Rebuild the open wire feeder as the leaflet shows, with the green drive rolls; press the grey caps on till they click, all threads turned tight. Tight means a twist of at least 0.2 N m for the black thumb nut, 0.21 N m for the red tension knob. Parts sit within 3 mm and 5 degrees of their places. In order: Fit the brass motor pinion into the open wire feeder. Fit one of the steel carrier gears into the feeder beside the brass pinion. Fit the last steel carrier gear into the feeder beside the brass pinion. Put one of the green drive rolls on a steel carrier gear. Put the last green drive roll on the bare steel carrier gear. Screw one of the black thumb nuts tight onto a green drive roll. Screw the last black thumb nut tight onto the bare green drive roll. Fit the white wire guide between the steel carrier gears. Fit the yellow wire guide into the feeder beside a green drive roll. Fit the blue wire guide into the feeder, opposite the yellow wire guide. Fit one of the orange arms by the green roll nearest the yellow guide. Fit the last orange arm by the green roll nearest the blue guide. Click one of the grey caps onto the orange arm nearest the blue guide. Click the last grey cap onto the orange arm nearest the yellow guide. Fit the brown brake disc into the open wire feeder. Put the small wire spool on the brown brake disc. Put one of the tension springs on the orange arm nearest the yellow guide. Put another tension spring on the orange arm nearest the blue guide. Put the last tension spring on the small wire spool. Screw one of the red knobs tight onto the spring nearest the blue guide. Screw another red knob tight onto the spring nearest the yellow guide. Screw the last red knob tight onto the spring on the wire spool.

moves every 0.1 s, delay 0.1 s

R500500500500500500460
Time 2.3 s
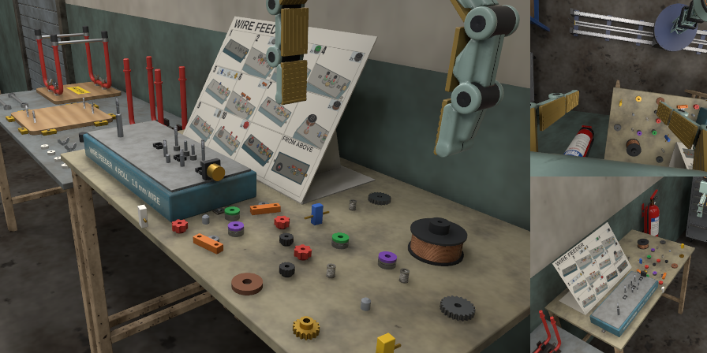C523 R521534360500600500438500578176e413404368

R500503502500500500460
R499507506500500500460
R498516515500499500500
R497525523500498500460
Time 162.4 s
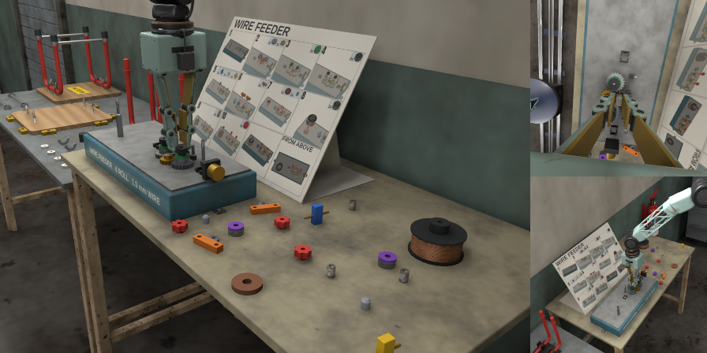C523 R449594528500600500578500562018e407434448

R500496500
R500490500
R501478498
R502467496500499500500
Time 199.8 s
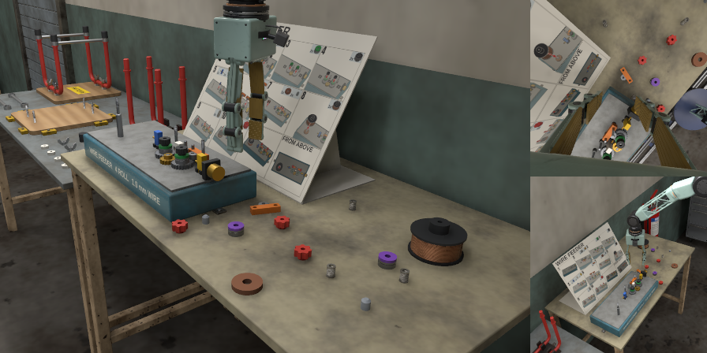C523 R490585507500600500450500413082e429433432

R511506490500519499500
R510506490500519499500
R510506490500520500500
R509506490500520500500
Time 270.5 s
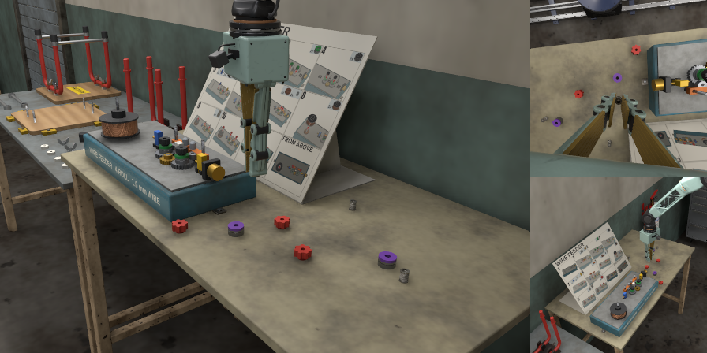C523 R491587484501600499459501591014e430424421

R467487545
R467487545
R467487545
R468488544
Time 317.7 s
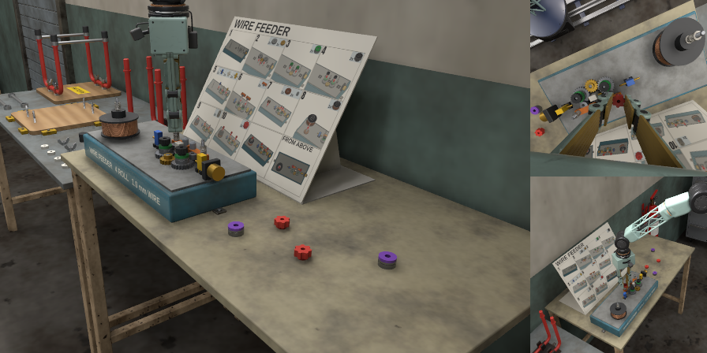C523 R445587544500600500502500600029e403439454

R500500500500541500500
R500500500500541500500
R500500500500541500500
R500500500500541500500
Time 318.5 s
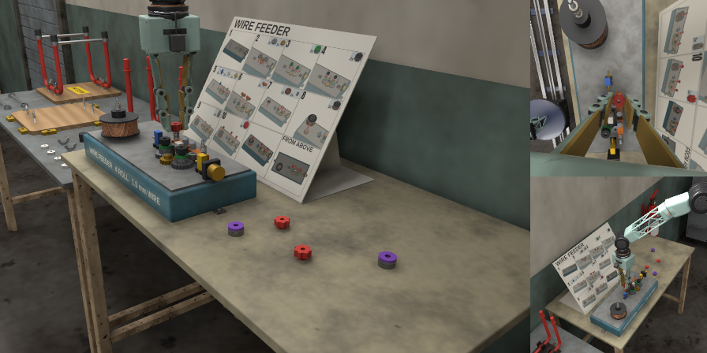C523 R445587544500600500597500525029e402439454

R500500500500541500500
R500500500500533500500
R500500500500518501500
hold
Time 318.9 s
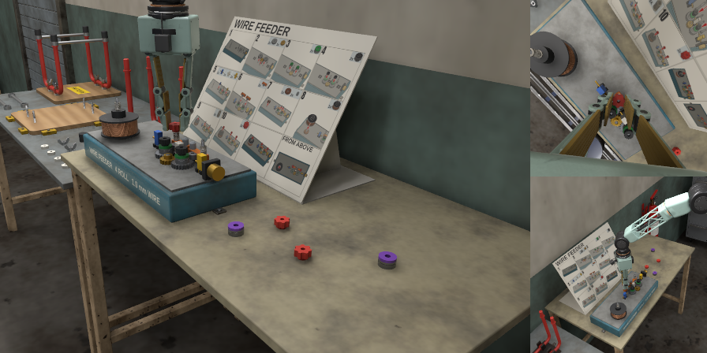C523 R445587544500600500598500481029e403439454

R500500500500500500500
hold
hold
R500500500500497500510
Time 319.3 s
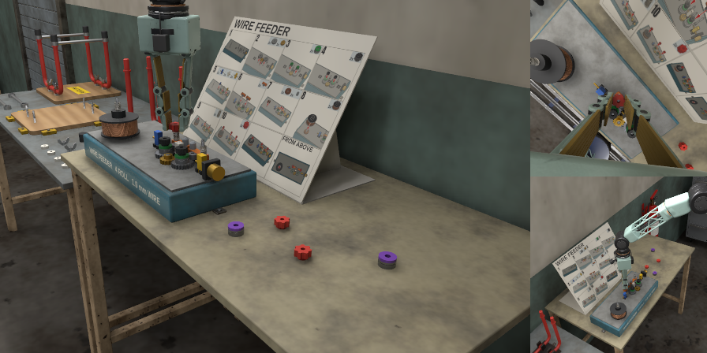C523 R445587544500600500598500479029e403439454

R500500500500492500509
R500500500500479501500
R500500500500466501500
R500500500500459500500
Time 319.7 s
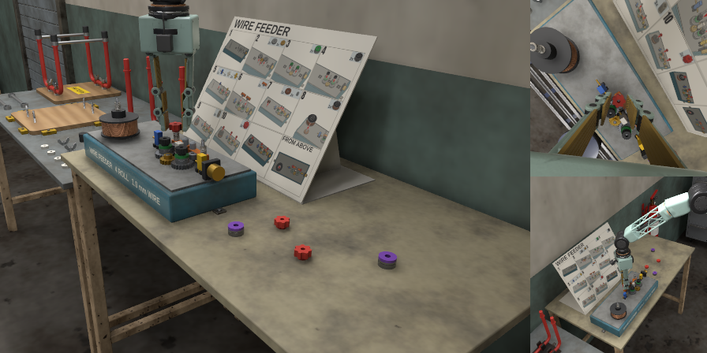C523 R445587544500600500599500516038e403439454

R500500500500458500500
R500500500500459500500
R500500500500459500500
R500500500500459500500
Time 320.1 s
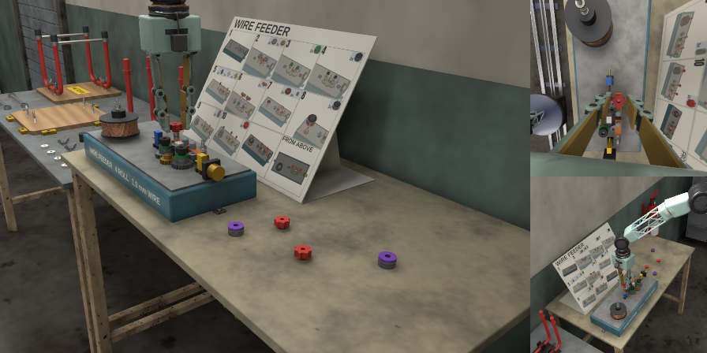C523 R445587544500600500577500564038e403439454

R500500500500459500500
R500500500500459500500
R500499500500459500500
R500499500500459500500
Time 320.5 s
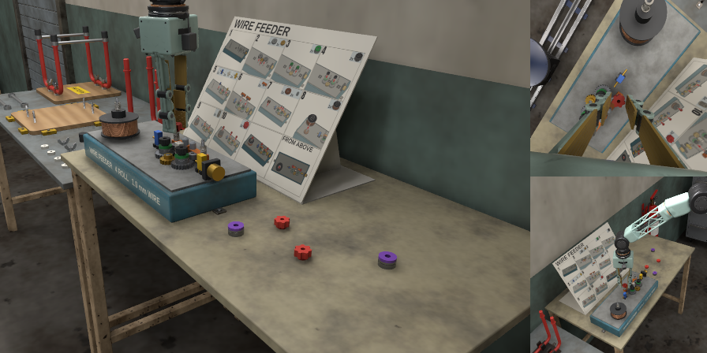C523 R445587544500600500526500597038e402439454

R500500500500459500500
R500501500500459500500
R500500500500459500500
R500500500500459500500
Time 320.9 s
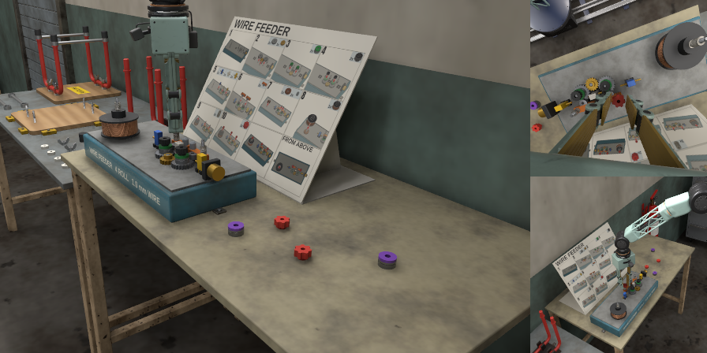C523 R445587544500600500466500594038e402439454

R500500500500459500500
R500500500500459500500
R500500500500459500500
R500500500500459500500
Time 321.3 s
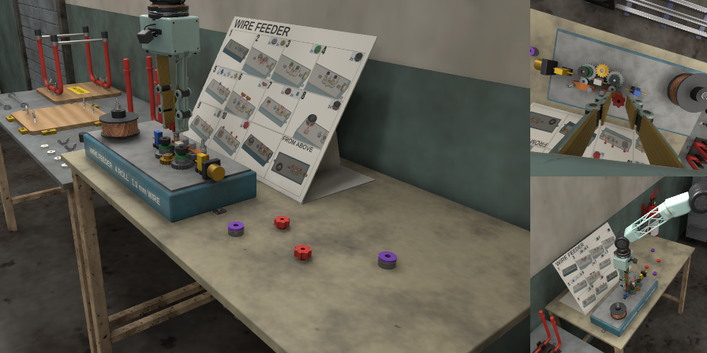C523 R445587544500600500418500557038e403439454

R500500500500459500500
R500500500500459500500
R500500500500459500500
R500500500500459500500
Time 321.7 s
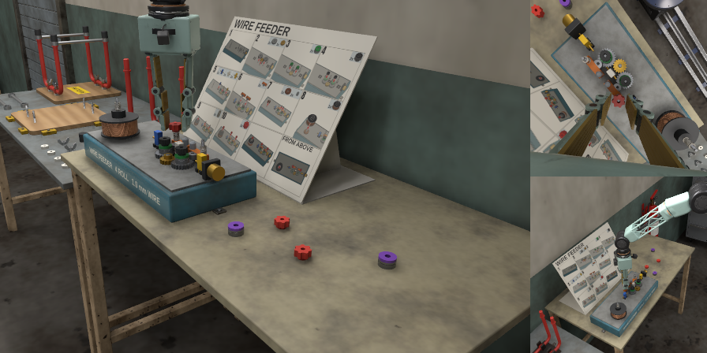C523 R445587544500600501400500500038e403439454

R500500500500459500500
R500500500500459500500
R500500500500459500500
R500500500500459500500
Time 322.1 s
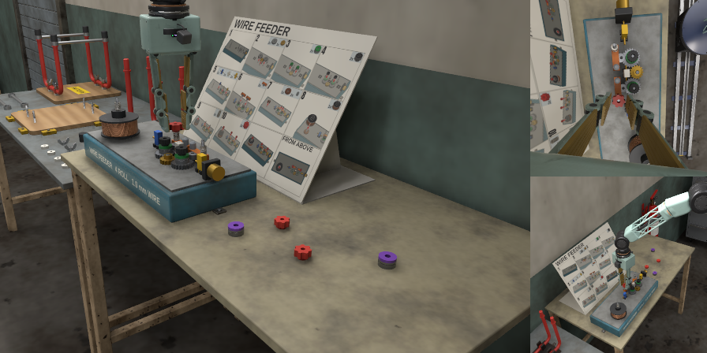C523 R445587544500600500418500443038e403439454

R500500500500459500500
R500500500500459500500
R500500500500459500500
R500500500500459500500
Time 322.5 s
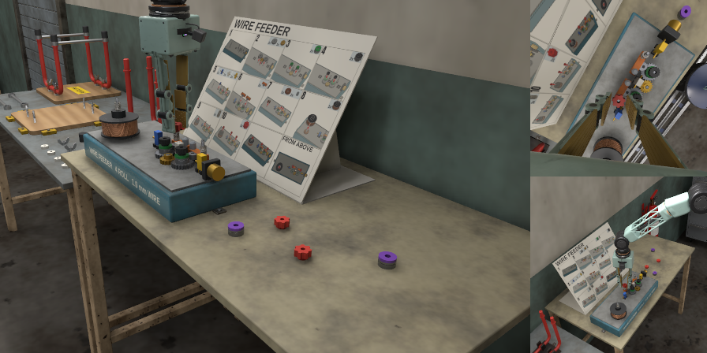C523 R445587544499600500466500406038e403439454

R500500500500459500500
R500500500500459500500
R500500500500459500500
R500500500500459500500
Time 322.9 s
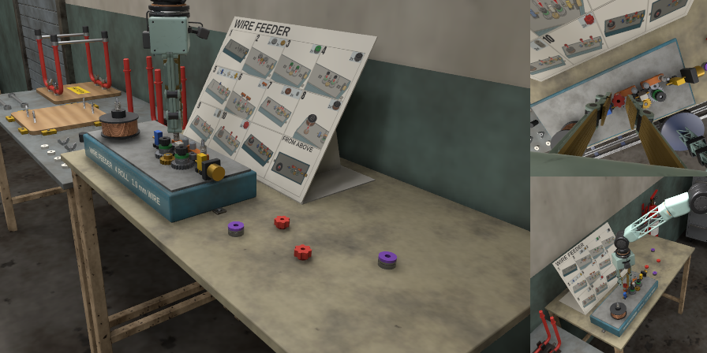C523 R445587544500600500526500403038e403439454

R500501500500459500500
R500500500501459500500
R500500500500465500462
hold
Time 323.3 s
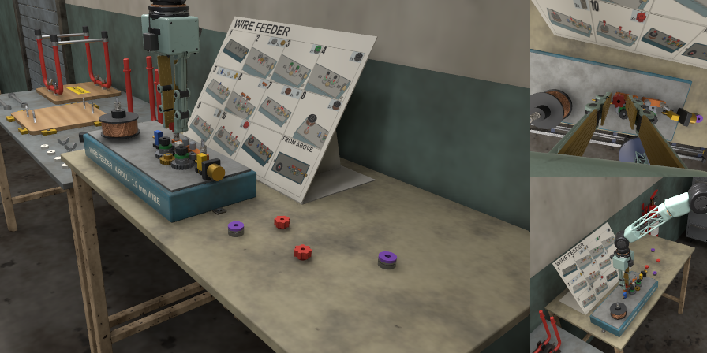C523 R445587544500600500577500436036e403439454

R500500500500503500500
R500500500500523500500
R500500500500537500500
R500500500500542500500
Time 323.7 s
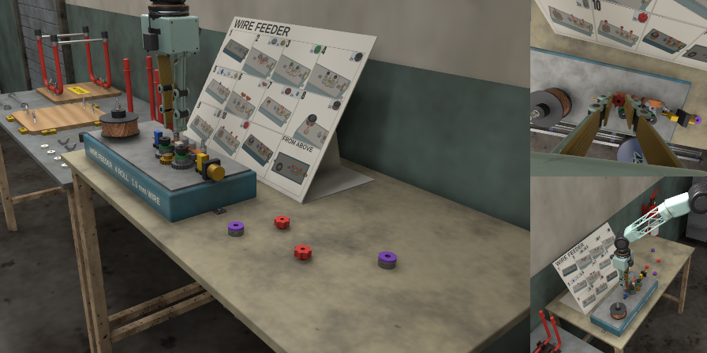C523 R444587544500600500556500417029e403439454

R500500500500542500500
R500500500500541500500
R500500500500541500500
R500500500500541500500
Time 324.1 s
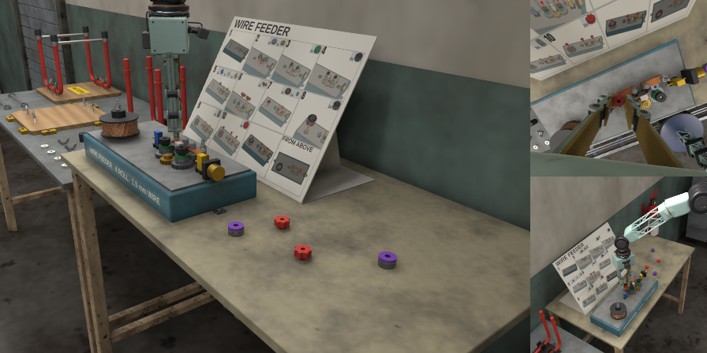C523 R444587544500600500490500401029e403439454

R500500500500541500500
R500500500500541500500
R500500500500541500500
R500500500500541500500
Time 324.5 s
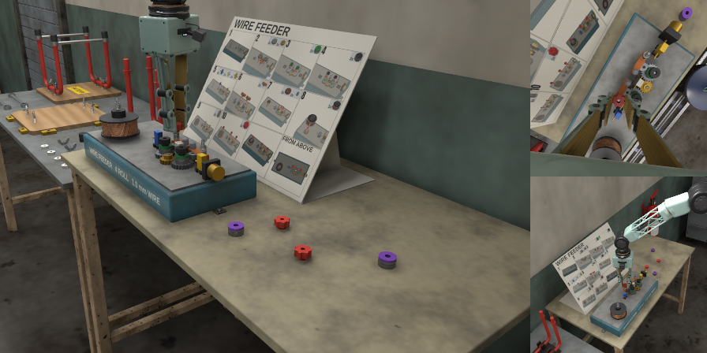C523 R445587544500600500441500420029e403439454

R500500500500541500500
R500500500500542500500
R500500500500541500500
R500500500500541500500
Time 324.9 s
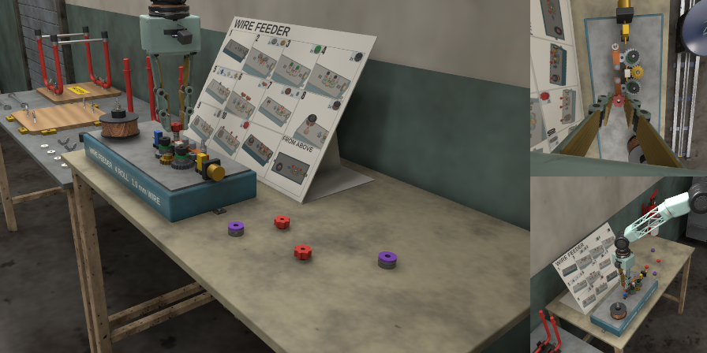C523 R445587544500600500403500475029e403439454

R500500500500541500500
R500500499500541500500
R500500500499541500500
R500500500499541500500
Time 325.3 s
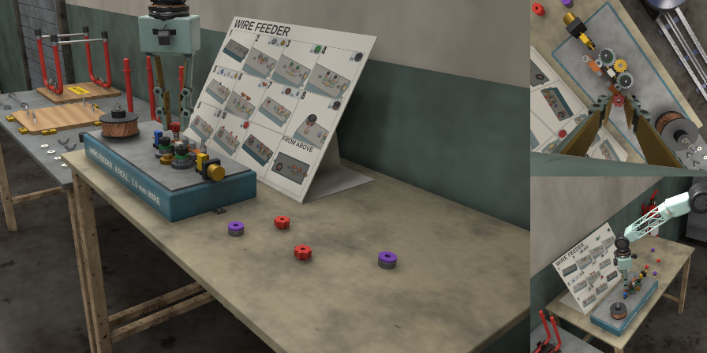C523 R445587544500600500404500528029e403439454

R500500500500542500500
R500500499500541499500
R500500500500541500500
R499500500500541500500
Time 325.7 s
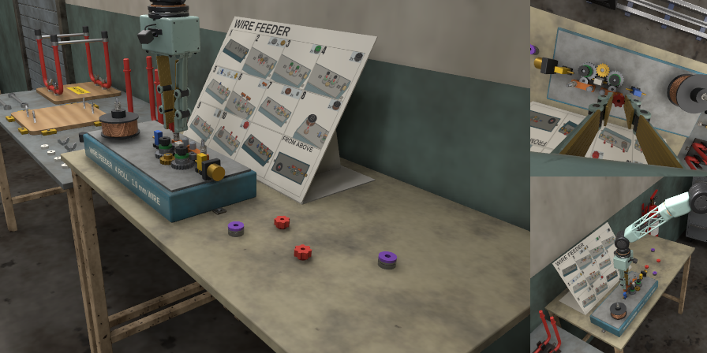C523 R445587544500600500438500578029e403439454

R499500500500541500500
R499500500500541500500
R500500500500541501500
R500500500500541501500
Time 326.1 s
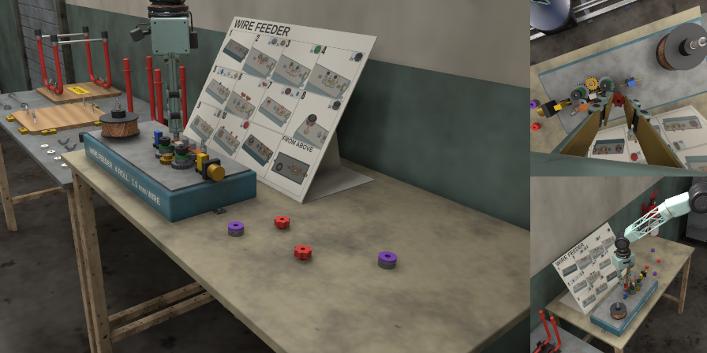C523 R445587544500600500494500600029e403439454

R500500500500541500500
R499500500500541500500
R499500500500542500500
R500500500500542500500
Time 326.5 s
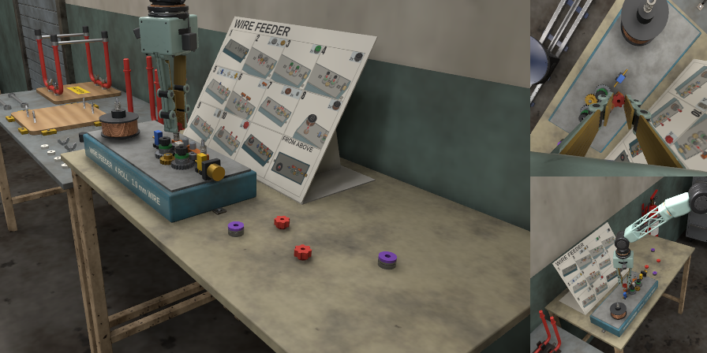C523 R445587544501600500553500585029e402439454

R500500500500541500500
R500500500500541501500
R500500500500541501500
R500500500500541500500
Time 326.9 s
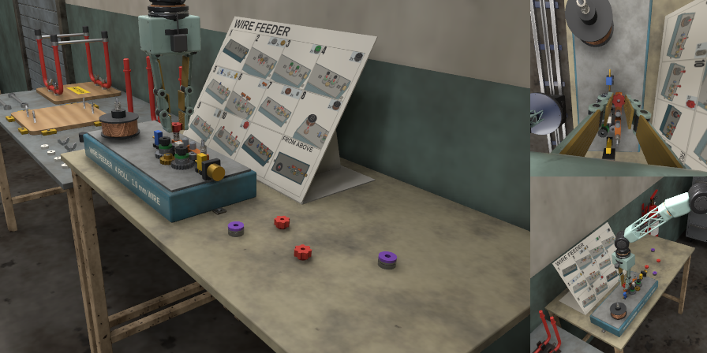C523 R445587544500600500592500539029e403439454

R500500500500541500500
R500500500500541500500
R500500500500533500500
R500500500500518500500
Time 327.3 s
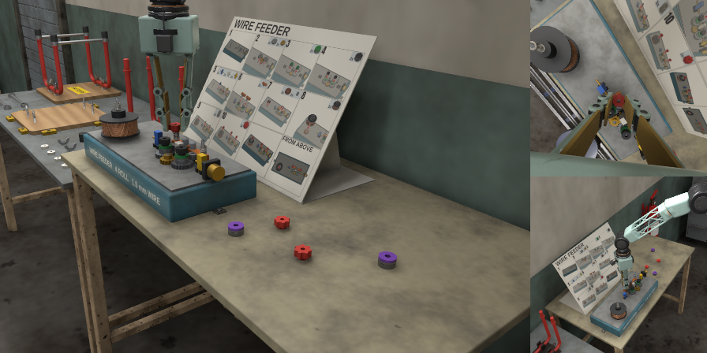C523 R445587544500600500599500484029e403439454

hold
hold
R500500500500497500510
R500500500500491500509
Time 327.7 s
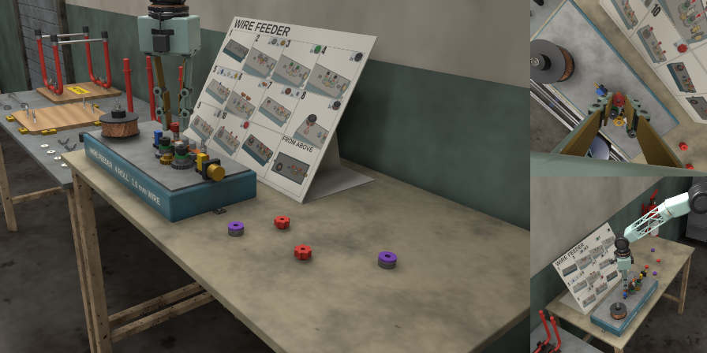C523 R445587544500600500598500480029e403439454

R500500500500478500500
R500500500500466500500
R500500500500460500500
R500500500500459500500
